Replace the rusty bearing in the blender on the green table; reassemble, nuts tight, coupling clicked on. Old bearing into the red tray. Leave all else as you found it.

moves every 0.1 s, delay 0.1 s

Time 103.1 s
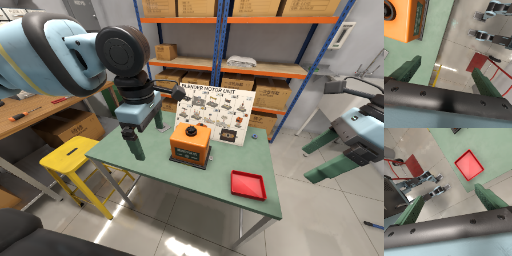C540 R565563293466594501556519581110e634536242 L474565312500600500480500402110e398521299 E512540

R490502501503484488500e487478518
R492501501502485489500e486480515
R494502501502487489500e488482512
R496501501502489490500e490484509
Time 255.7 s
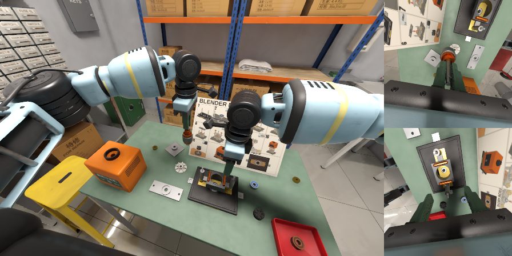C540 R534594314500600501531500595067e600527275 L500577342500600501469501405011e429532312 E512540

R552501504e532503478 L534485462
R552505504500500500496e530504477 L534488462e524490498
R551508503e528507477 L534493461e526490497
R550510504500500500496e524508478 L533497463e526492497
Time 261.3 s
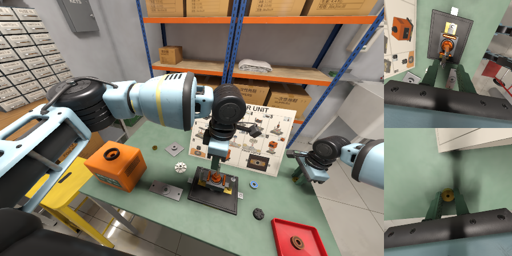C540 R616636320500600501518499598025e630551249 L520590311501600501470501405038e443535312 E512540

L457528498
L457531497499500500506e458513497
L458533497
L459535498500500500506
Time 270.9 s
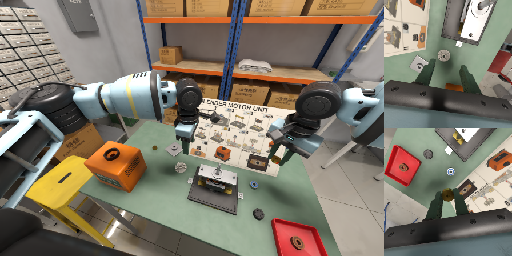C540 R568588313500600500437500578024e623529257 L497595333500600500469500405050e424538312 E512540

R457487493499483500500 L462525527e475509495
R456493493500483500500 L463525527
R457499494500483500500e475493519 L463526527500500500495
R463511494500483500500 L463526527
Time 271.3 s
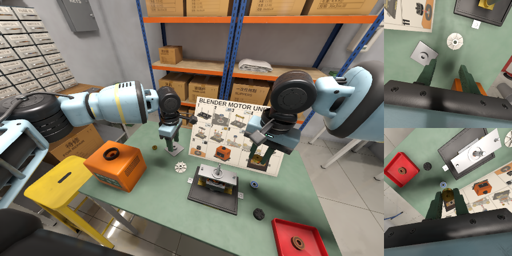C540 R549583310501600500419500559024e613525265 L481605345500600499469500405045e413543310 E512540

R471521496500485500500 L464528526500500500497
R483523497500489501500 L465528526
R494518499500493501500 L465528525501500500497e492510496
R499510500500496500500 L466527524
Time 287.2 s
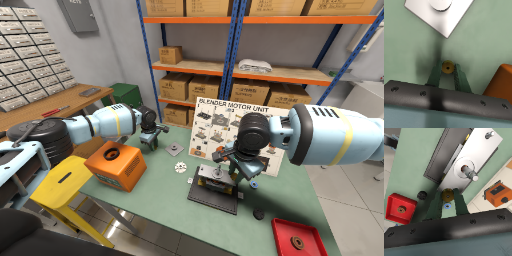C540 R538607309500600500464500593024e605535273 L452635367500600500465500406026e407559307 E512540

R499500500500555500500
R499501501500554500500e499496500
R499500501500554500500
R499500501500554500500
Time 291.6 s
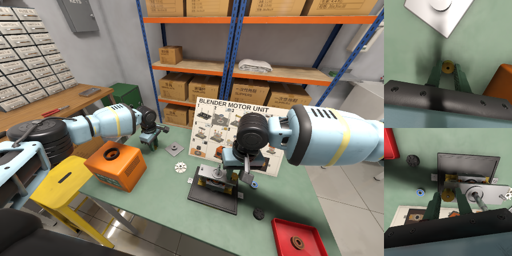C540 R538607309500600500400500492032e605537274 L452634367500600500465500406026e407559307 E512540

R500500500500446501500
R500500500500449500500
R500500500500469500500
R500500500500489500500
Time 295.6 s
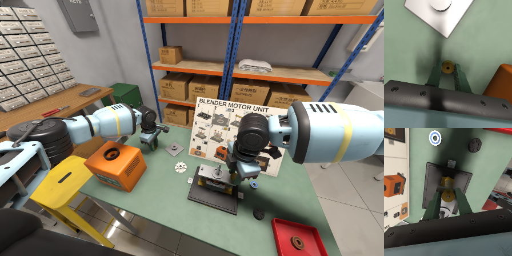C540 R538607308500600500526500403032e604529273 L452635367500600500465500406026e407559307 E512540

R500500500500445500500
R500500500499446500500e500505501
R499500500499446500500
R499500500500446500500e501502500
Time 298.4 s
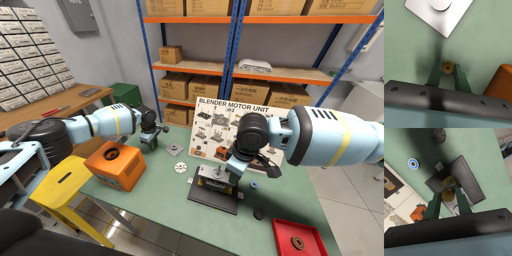C540 R538607308500600500436500423032e606538274 L452634367500600500465500406026e407559307 E512540

R500500500500521500482e499496500
R500500500500542500500
R499500500501549500500
R500500501501549500500e499497500
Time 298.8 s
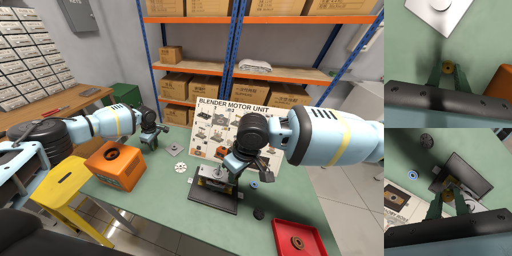C540 R538607308500600500411500455024e606538274 L452634367500600500465500406026e407559307 E512540

R500500501500549500500
R500500501500549500500
R500500501500549500500e500498500
R500500501500549499500
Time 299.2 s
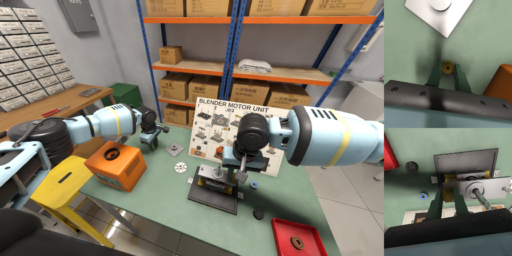C540 R538608309500600500404500527024e606538274 L452635367500600500465500406026e407559307 E512540

R500500501500550499500
R500500501500549499500e499495500
R500500501500549499500
R500500501500550499500
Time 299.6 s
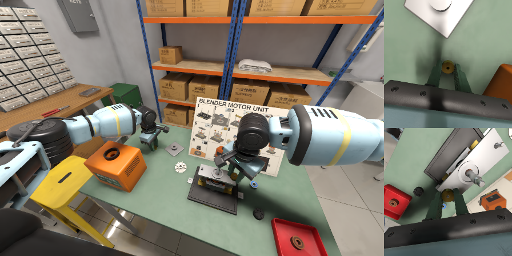C540 R538608309499600500448500585024e605536274 L452635367500600500465500406026e407559307 E512540

R500500501500549499500
R500500501500549499500e498496501
R500500501500549499500
R500500501500549499500
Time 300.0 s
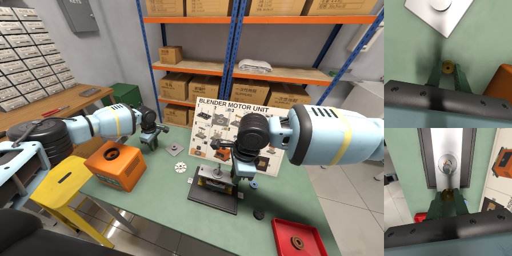C540 R538607308499600500520500598024e605535273 L452634367500600500465500406026e407559307 E512540

R500500501500550499500e499496500
R500500501500549500500
R500500501500543500500
R500500501500537499500e497495501
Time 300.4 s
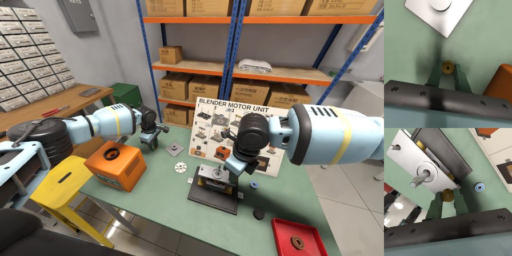C540 R538607309499600500580500559024e605534273 L452635367500600500465500406026e407559307 E512540

R500500501500535499500
R500500501500534500500
R500500501500534500500
R500500501500534499500e499496500
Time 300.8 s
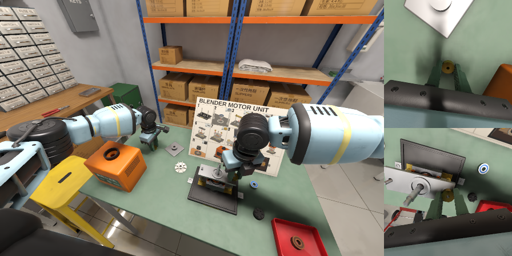C540 R538607309500600500599501511024e605533274 L452635367500600500465500406026e407559307 E512540

R500500501500535499500
R500500501500534499500
R500500501500534499500e499496500
R500500501500534499500
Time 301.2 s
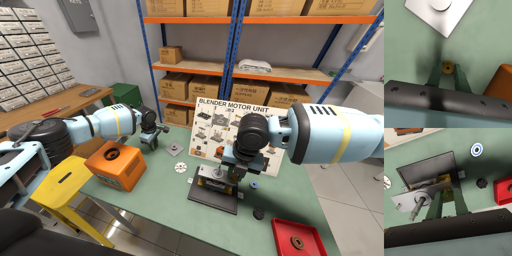C540 R538608309499600500592500460024e604533274 L452635367500600500465500406026e407559307 E512540

R500500501500535499500
R500500501500535499500
R500500501500535499500e498493500
R500500501500533499500
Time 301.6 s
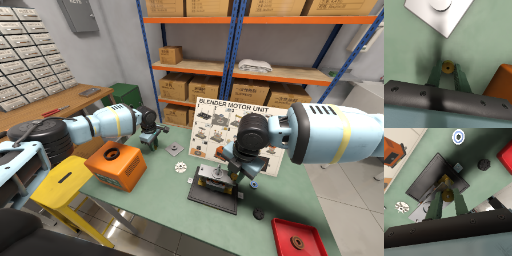C540 R538608309499600500559500419024e604532274 L452635367500600500465500406026e407559307 E512540

R500500501500525499500
R500500501500517500500
R500500501500514500500
R500500500500499500500 L500500500
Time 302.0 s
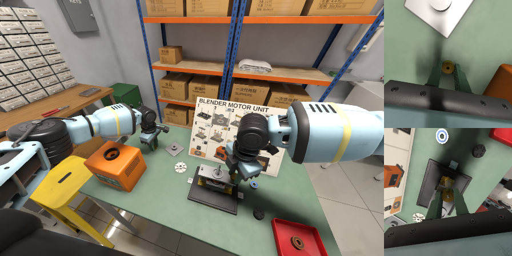C540 R538607308500600500530500405024e604530273 L452634367500600500465500406026e407559307 E512540

hold
R500500500500497500500
hold
hold
R500500500500499500514 L500488500
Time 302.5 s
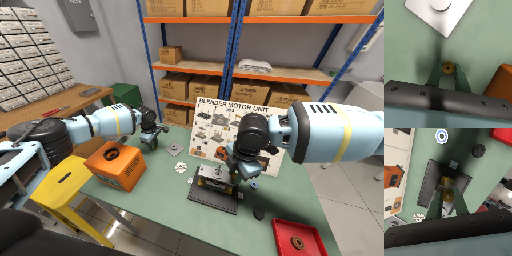C540 R538607308500600500532500405024e604530273 L452634367500600500465500406026e407559307 E512540

L501476500500499500500
L504467498500494500500
R500500500500496500500 L507466494500488500500
R500500500500482500500 L513467490500484500500
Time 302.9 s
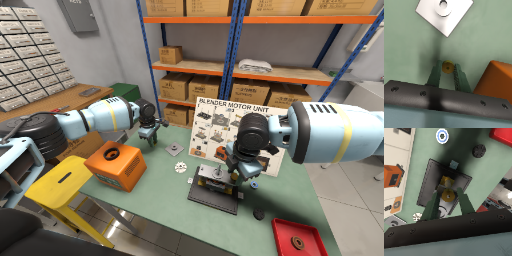C540 R538607308500600500533500406038e604530273 L453624366500600500471500404026e405555307 E512540

R500499500500466500500e500501500 L518471485499482500500e498484500
R500499500500459500500 L522474482499482500500
R500498500500458500500 L523475481500482500500
R500499500499457500500e501502500 L524478480500483500500
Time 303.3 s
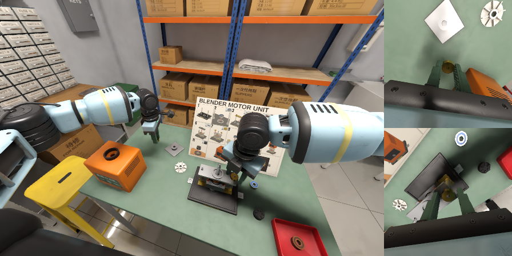C540 R538607308500600500574500433038e604531273 L461611359500600500498500400026e404548307 E512540

R500497500499460500500 L525480480500483500500
R500490500500471500500 L526481479500482500500
R500481500500483500500 L527482478499482500500
R500471500500486500500 L527483478499482500500e512488504
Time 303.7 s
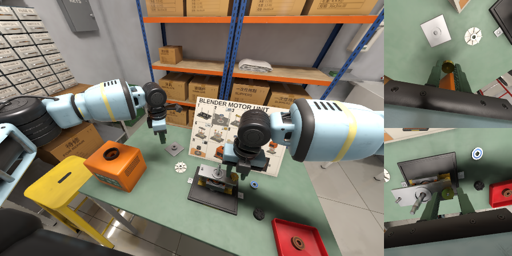C540 R538603308500600500598500478038e605531273 L472602350500600501524500403026e406544307 E512540

R501464500500484500500 L527484478500482500500
R503461500500482500500e503481493 L527485478500482500500
R506462501500482500503e504482492 L528486477500482500500e509493502
R512464503500482500500e507486490 L528487478500482500500e515493504
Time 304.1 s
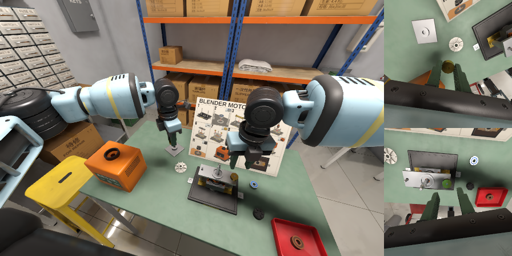C540 R539588309500600500600500503038e606525271 L484596340500600500550500413026e411540309 E512540

R519470504499482500500e510491489 L528490477499482500500
R528481507500482500500 L529487477500482500500
R533497508500481500500 L529490476500482500500
R532513507500481500500 L529492477500482500500
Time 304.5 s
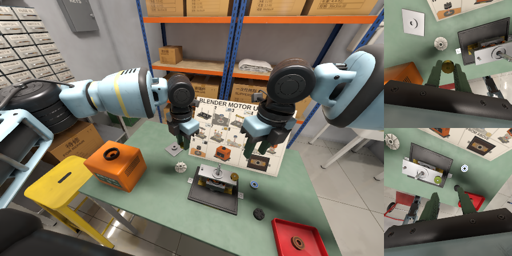C540 R549577311500600500595500530041e610520266 L496590329500600500572500430026e419536311 E512540

R527525507500482500500 L529494477500482500500
R521532506500482500500 L528498478500483500500
R518535504500481500503e509517497 L525503479500484500500e521495501
R514537503500481500500 L518508485500488500500
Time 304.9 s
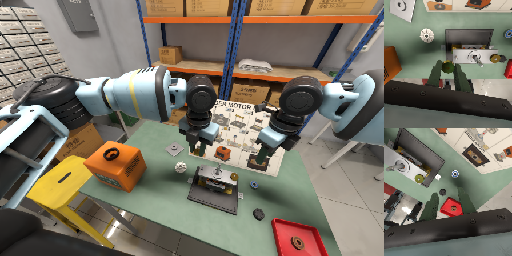C540 R560588314500600500583500556041e617528262 L508588319500600500587500451026e429534312 E512540

R511538503500482500500 L510509492500492499500
R509540502500482500500 L503507497500495499500
R507539502501482500500
R505539502501482500500e500517502
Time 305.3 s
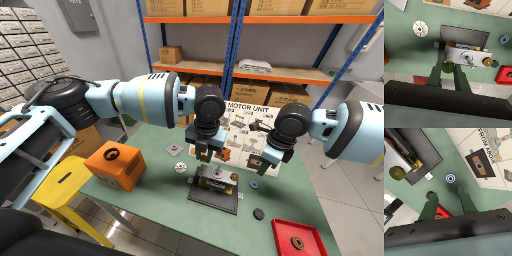C540 R565606314500600500564500577044e620537261 L512591316501600501592499461026e434535312 E512540

R504539501500482500500e498514503 L500500500
R503538501500482500500
R502535501500484500500
R501528500500487500500
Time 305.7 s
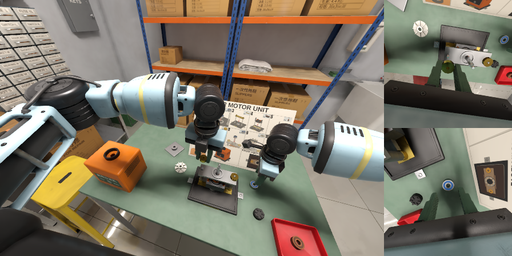C540 R567623315500600500540500591044e619545263 L512592316501600500592499461026e434535312 E512540

R500519500501491500500
R500509500
R500502500500499500500
hold
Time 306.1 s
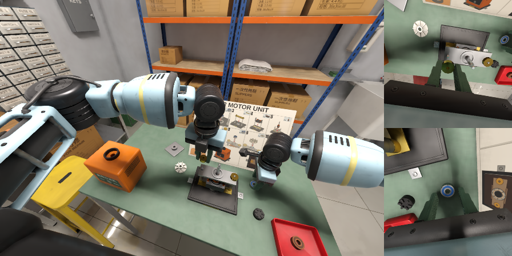C540 R567630315500600500530500595044e619549263 L512592316501600500592499461026e434535313 E512540

hold
R500507499 L500509500
R500513499 L500517500
R500512500500501500500 L500520500499500501500
R500507501500501500460 L500519500
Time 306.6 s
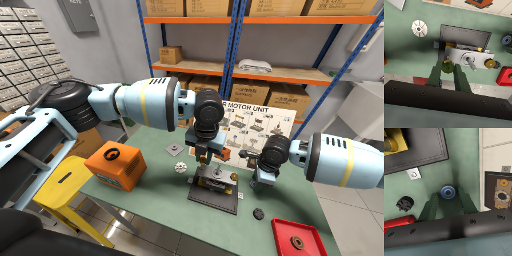C540 R567633315500600500530500595044e618551264 L512595316501600500592500461026e434537313 E512540

R500504500500500501460 L500515499
R500502500500500501463 L500510500
R500501500500500500500 L500507500
L500505500
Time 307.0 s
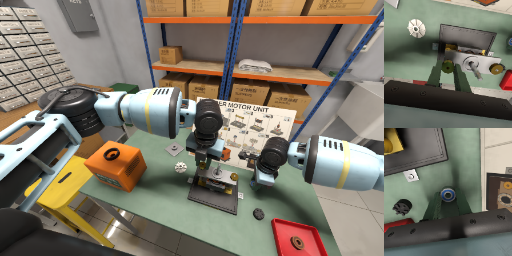C540 R567635315499600500531500595031e618552264 L512602316500600500592500461026e435541313 E512540

L500502500
hold
L500500500
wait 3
L500502500
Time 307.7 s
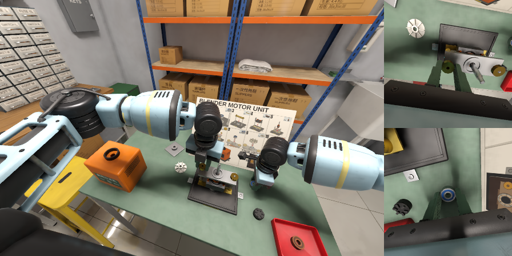C540 R567635315500600500530500595031e618552264 L512603316500600500592500461026e435541313 E512540

L500504501
L500505501
L500505500500504500500
L500503500500523500500e500500500
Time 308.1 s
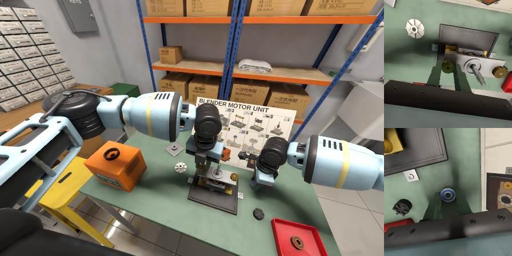C540 R567635315500600500530500595031e618552264 L512605316500600499592500461026e435542313 E512540

L500501500500544500500
L500501500500553500500
L500501500500554500500e499500500
L500501500500555500500
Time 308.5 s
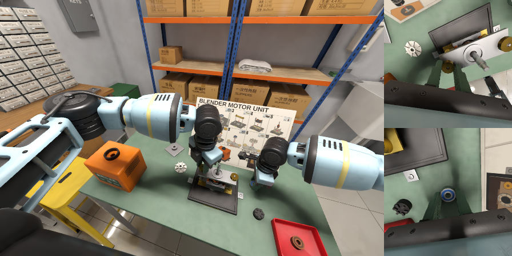C540 R567635315500600500530500595031e618552264 L512605316500600500550500413026e435543313 E512540

L500501500499555500500
L500501500499555500500e499501500
L500501500499555500500
L500501500499555500500e499500500
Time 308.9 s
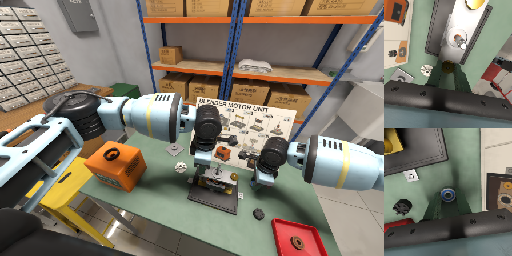C540 R567635315500600500530500595031e618552264 L512605316500600500469500405026e435543313 E512540

L500501500499555500500
L500501500499555500500
L500501500499555500500e500501500
L500501500499555500500
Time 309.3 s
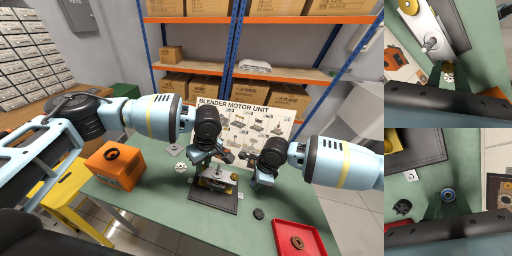C540 R567635315500600500530500595031e618552264 L512605316501600500409501459026e434544313 E512540

L500501500499555500500
L500501500499555500500e501500500
L500501500499554500500
L500501500500554500500
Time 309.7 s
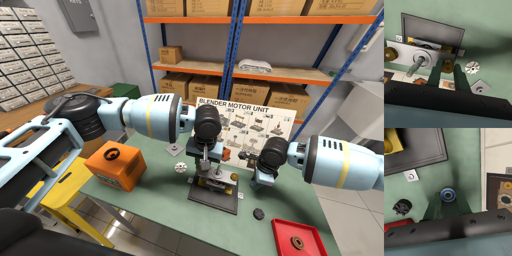C540 R567635315500600500530500595031e618552264 L512605316501600500408501540026e434544313 E512540

L500501500500555500500e500501500
L500501500499555500500
L500501500499551500500
L500501500500531500500e500499500
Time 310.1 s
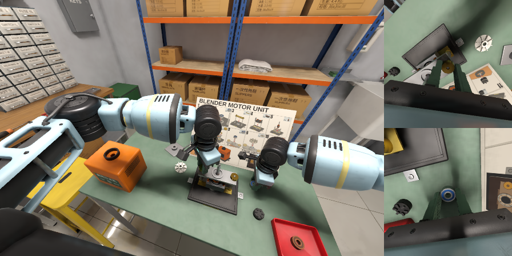C540 R567635315500600500530500595031e618552264 L512605316500600500467500594026e434544313 E512540

L500501500500508500510
L500501500500479500506
L500501501500457500500
L500500501500448500500e500499500
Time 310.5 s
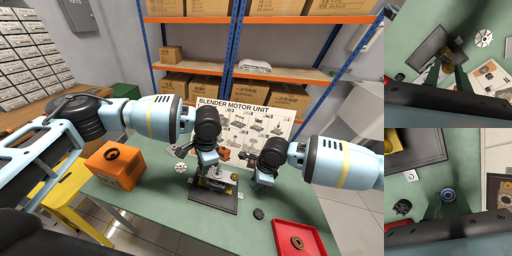C540 R567635315500600500530500595031e618552264 L512606316500600500462500593032e434544313 E512540

L500500500500446500500
L500500500500446500500
L500500500500446500500e500498500
L500500500500446501500
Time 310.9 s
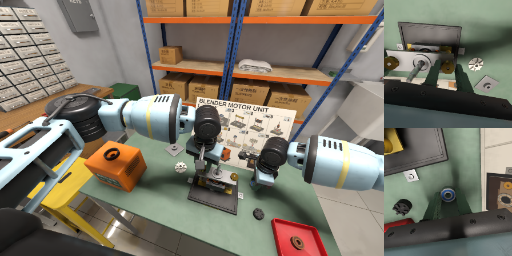C540 R567635315500600500530500595031e618552264 L512606316501600500407501536032e434545313 E512540

L500500500501446501500
L500500500501446500500e500498500
L500500500500445500500
L500500500500445500500
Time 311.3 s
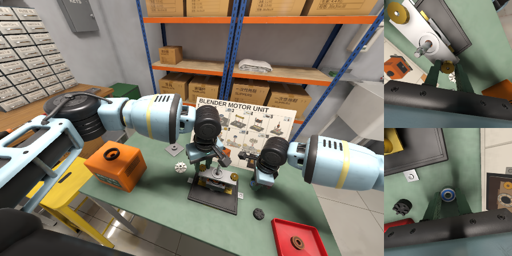C540 R567635315500600500530500595031e618552264 L512606316500600500410500456032e434544313 E512540

L500500500500446500500e501498500
L500500500500446500500
L500500500500446501500
L500500500500446501500e501498500
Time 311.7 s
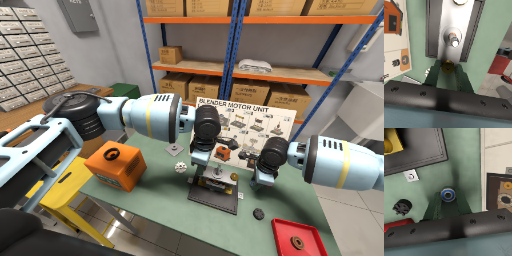C540 R567635315500600500530500595031e618552264 L512606316501600500472500404032e434543313 E512540

L501500500501446500500
L500500500501446500500
L500500500500446500500e500498500
L500500501500446500500
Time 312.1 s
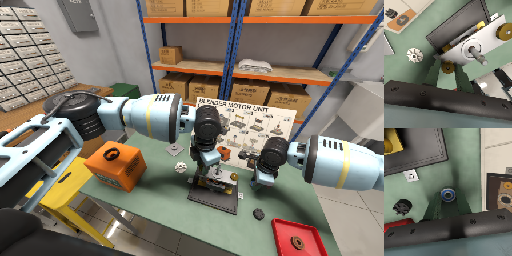C540 R567634315500600500530500595031e618552264 L512606316500600500551500414032e435543313 E512540

L500500500500446500500
L500500500500446500500e500498500
L500500500500446500500
L500500500500446500500
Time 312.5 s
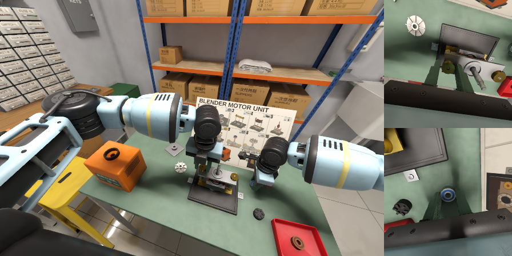C540 R567634315500600500530500595031e618552264 L512605316500600500598500479032e435542313 E512540

L500500500500446500500e500498500
L500500500500446501500
L500500500501446501500
L500500500501446500500e500497500
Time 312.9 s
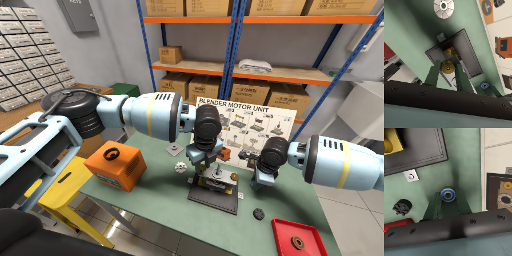C540 R567634315500600500530500595031e618552264 L512605316500600499582500557032e435542313 E512540

L500500500500449500500
L500500501500469500500
L501500500500489500500
hold
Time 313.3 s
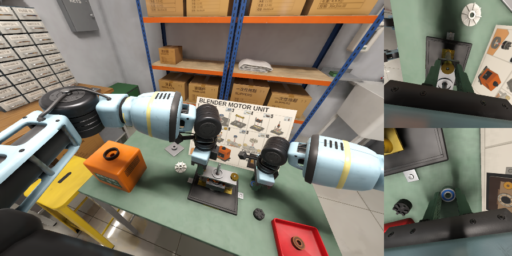C540 R567634315500600500530500595031e618552264 L512605316500600500537500593032e435541313 E512540

L500500500
L500500500500504500482
L500501500500523500500
L500501500500544500500e500500500
